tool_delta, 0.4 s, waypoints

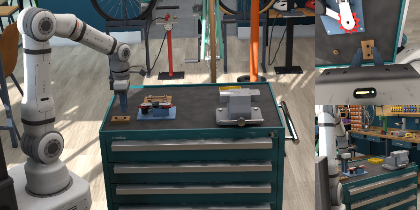R -176 795 1837, 0 100 0, -7 0 -100, 26. Base. Camera 856, -2 40 92, 100 6 0

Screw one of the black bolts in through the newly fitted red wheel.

R498500521500500500500 B500500500
